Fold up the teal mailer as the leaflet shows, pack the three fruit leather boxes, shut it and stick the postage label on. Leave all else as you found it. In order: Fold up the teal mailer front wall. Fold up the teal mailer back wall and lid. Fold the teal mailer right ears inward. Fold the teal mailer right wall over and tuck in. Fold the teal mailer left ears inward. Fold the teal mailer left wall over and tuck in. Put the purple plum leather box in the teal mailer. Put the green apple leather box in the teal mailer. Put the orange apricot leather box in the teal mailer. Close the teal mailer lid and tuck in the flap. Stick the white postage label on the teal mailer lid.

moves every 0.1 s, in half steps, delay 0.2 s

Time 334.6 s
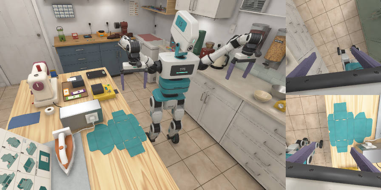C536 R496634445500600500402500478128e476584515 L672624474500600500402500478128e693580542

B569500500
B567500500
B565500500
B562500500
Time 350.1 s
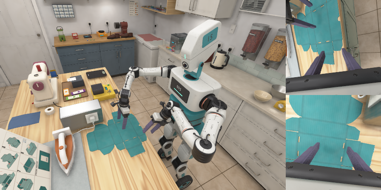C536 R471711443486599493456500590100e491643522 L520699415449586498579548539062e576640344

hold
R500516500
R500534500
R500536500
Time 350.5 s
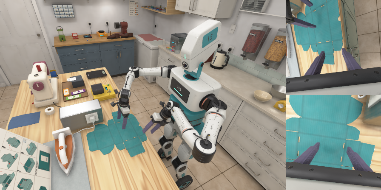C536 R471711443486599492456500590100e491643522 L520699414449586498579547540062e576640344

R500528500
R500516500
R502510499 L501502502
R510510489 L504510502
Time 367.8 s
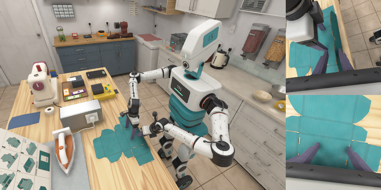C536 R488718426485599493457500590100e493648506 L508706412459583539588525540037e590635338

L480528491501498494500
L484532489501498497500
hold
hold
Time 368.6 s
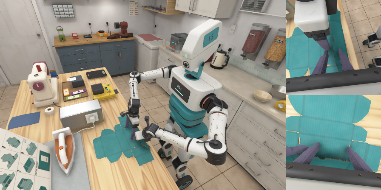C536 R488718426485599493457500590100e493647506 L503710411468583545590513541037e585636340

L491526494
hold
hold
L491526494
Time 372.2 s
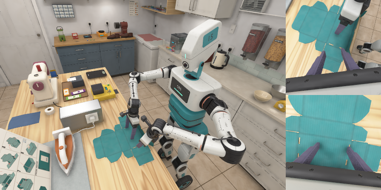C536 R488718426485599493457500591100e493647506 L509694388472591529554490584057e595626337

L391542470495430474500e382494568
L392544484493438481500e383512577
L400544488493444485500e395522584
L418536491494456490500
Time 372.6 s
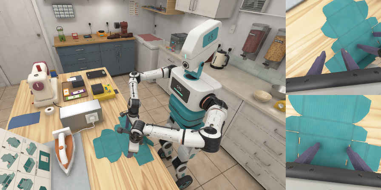C536 R488718426485599493457500591100e493647506 L490699377482597516495483598057e573623347

L437526495496468493500
L463518498496482498500
L484510498497494499500
hold
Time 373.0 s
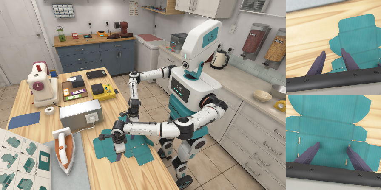C536 R488718426486599493458500591100e493647505 L473706375488599507461489591057e554629364

hold
hold
L496504498
L496508498
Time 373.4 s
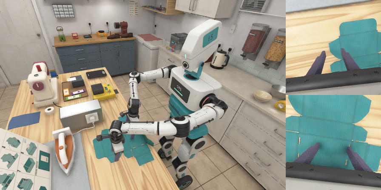C536 R488718426485599493458500591100e493647506 L471707375488599506458490590057e553630366

L496522500500500496500
L493534504499500491500
L492544505499502491500
L493544504497502492500
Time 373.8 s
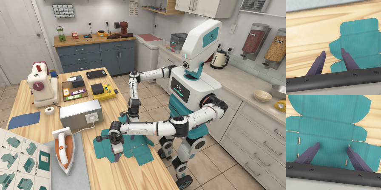C536 R488718426485599493458500591100e493647506 L471710375490599506458491590057e552631368

L495538503
L493526504
L491514508499500498500
L489506516
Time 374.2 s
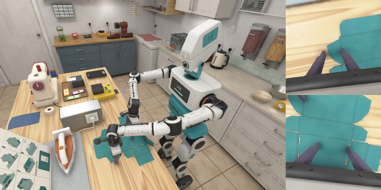C536 R488718426486599493458500591100e493647506 L470718376495600505458494591057e547638375

L489506519
L489506516
hold
L491502513
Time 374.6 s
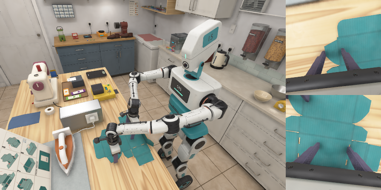C536 R488718426485599493458500591100e493647506 L469718378496600503458496591058e545639379

L493496512
L494490513
R503526501 L494484516507500503500
L492480517509500503500
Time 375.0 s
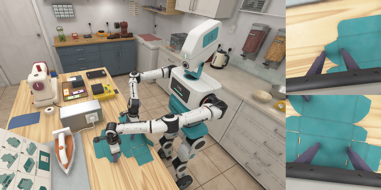C536 R488718426486599493458500591100e493647506 L468717379496600503458496591058e545639380

L492476522513500506500
L490472525516500506500
L487472532522502508500
L484474539524502508500e509486487
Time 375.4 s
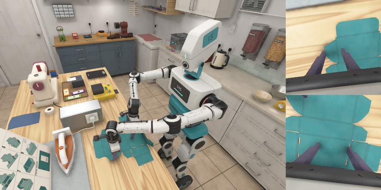C536 R488718426485599493459500591100e493647506 L467712380493599507458490590058e546637377

L481480545522500508500e503494493
L482492542518500505500e502504499
L490506528
L497512509507500503483
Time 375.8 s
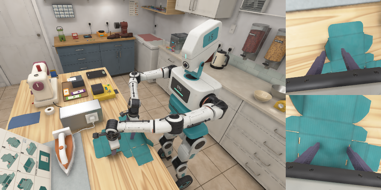C536 R488718426485599493459500591100e493647506 L465705386487597519460477589057e548634374

L506510487508498509500
L518508465515496516500
L529510441528494525500
L532512432536494529500
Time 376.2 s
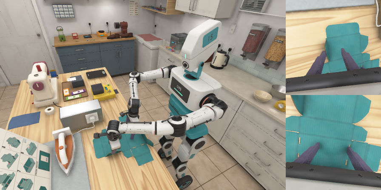C536 R488718426485599493459500591100e493647506 L465705385482595524460471587049e550633370

L524516442534496523500
L515520464528500513500
L504514483516500506500
L500506493
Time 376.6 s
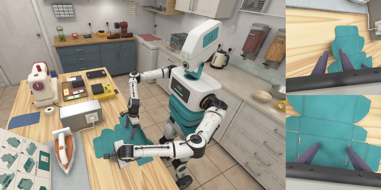C536 R488718426485599493459500591100e493648506 L471707373464583544465445576040e568640349

hold
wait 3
L497504499
hold
L497504499
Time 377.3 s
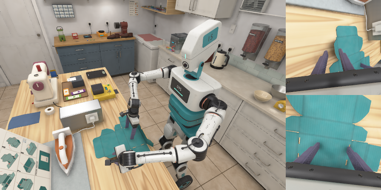C536 R488718426485599493459500591100e493647506 L472708372463580547466441573040e570644348

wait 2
L484512494507500503500
L473522491514500507500
L472522504515500505500
L474514519509500503500
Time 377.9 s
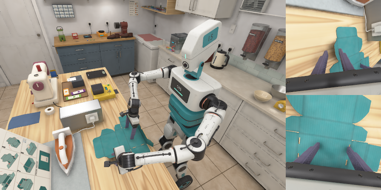C536 R488718426485599493459500591100e493647506 L470710371462578550467438571040e569645349

L476508530e484504515
L482506528e487496509
L489504516
hold
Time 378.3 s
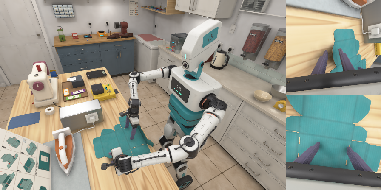C536 R488718426485599493459500591100e493647506 L465712376460574554469433568040e564650354

hold
L499502498500500500460
hold
hold
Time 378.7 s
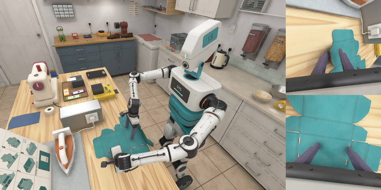C536 R488718426485599493459500591100e493647506 L464712377460574554469433568040e564649354

hold
hold
hold
hold
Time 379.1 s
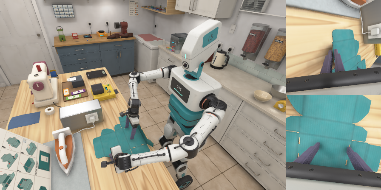C536 R488718426485599493459500591100e493647506 L464712377459574554469433568003e564649354

hold
L503484501497502518500
L508464502496502538500
L520448506498506556500
L531438511499512569500
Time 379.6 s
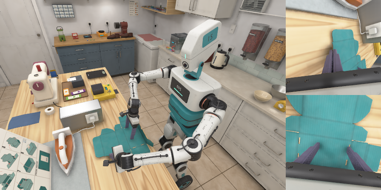C536 R488718426485599493459500591100e493647506 L465710377452570553476432569002e567649351

L542432518498516578500e618556462
L551436524495522577500e605570485
L558442527492526576500e588586508
L568454532488528577500e576590522
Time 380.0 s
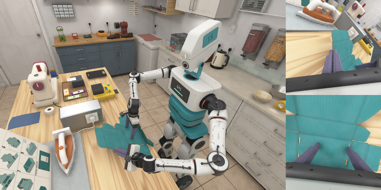C536 R488718426486599493458500591100e493647506 L472696379426539554519434573002e593656338

L573462536482528576500
L567474533480524565500e543576537
L556484528483518551500e527564538
L534492519491512530500e512540526
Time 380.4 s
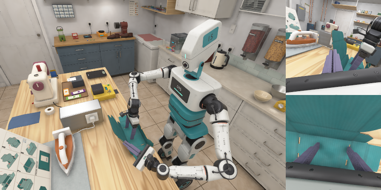C536 R488718426485599493458500591100e493647506 L487686385424501564560467573002e611675342

L511496510497508509500e499514510
L500498504
L498500504
L487504499504502488500
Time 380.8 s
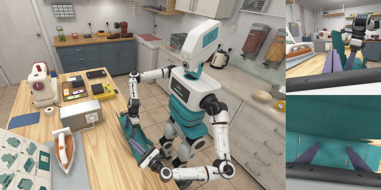C536 R488718426485599493458500591100e493647506 L493685387428492569569484571002e616684348

L471508492512500474500e476494496
L451516484519500455500e457492496
L435526477523498440500e438478492
L432540475526496433500e428464487
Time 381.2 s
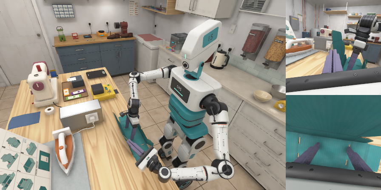C536 R488718426485599493458500591100e493647506 L489686385427498568565471570002e614683347

L437548479524496434500e424458489
L451544484520496447500
L465534489515498460540
L479522497508498476540
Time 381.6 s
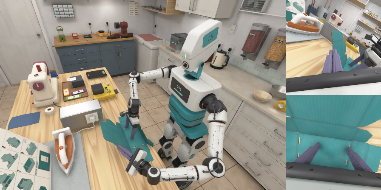C536 R488718426485599493458500591100e493647506 L475693379428519567541433562002e599677345

L491510501503500491540
L496504500502500499540
L496504498500500500523
hold
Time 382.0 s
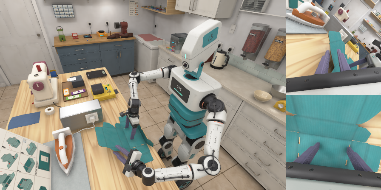C536 R488718426485599493459500591100e493647506 L472696379431525568531425559038e592674346

hold
hold
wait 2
L500516519502512492500
L504528543503526482500
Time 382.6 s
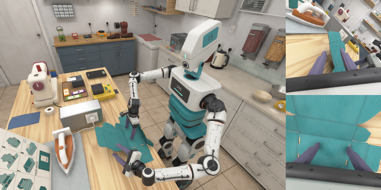C536 R488718426485599493459500591100e493647506 L472696379431525568531426559051e592674346

L507536562502534473500
L512540571500538471500
L517536567499532477500
L519528559497524488480
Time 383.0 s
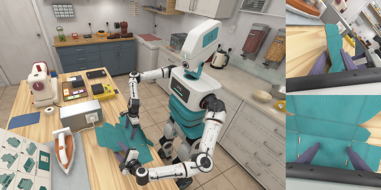C536 R488718426485599493459500591100e493647506 L473701387446531578531421553051e582672349

L520520546496520500500
L520514535496522512466
L519506519496528527500e484498512
L519502511493532538500
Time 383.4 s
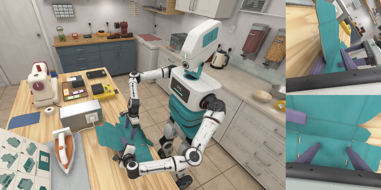C536 R488718426485599493459500591100e493647506 L478707400467537587534419548051e573672355

L512498504489528543500
L508498502486526545497
L504498500487522542500
L502498499487518535493
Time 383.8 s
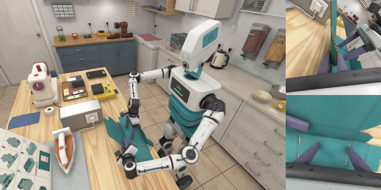C536 R488718426485599493458500591100e493647506 L482707402476535591562434542017e570671358

L501498497491510520493
L499498498497504507495
hold
hold
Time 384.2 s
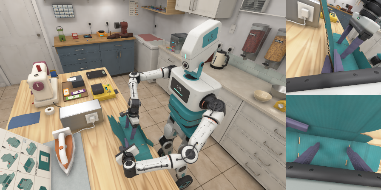C536 R488718426485599493458500591100e493647506 L483706403479538590582456537005e569671358

hold
hold
hold
L499502498499498503500
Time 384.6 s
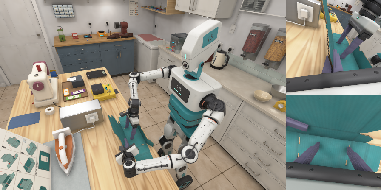C536 R488718426485599493458500591100e493647506 L483706403480538590582456537003e569671358

L504500502494498513500
L509498503488500526500
L516498506483500537500e565512461
L519498507482500542500e571510462
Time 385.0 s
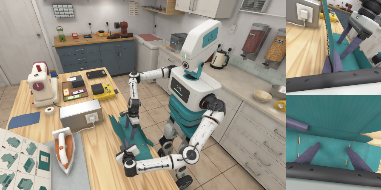C536 R488718426485599493458500591100e493647506 L483706403478539589584461538003e571672356

L517500508483500540500
L513500506487500532500
L508502505493500519500
L503502501
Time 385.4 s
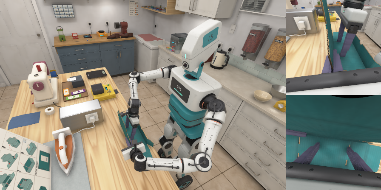C536 R488718426485599493458500591100e493647506 L487705404465542584591493541003e585674349

hold
hold
R501506502
R500482504497502499460
R500440522486504500460
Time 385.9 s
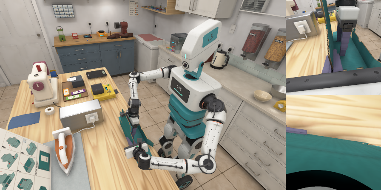C536 R488718426485599493458500591100e493647506 L488705405462542582591502541003e589675348

R494406539469502501460
R472418561458502498500
R448448574453504494500e518510676
R429476581453504490460e540520674
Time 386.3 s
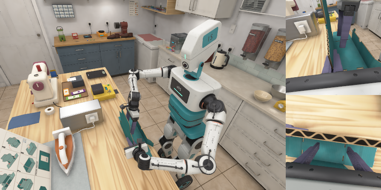C536 R487706431485597482460510591100e491644518 L488705405462542582591501541003e589675348

R421496577455504489460e555528648
R419522555459504491460e550534601
R425544527465504494460e535536554
R457560492480502499460
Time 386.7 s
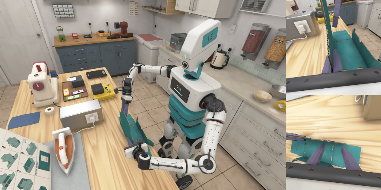C536 R473699447490586450464544582060e499648554 L488705405462542582591501541003e589675348

R499566465497502502470
R542548466510500505500
R569524482522498508500
R574510481536496508500
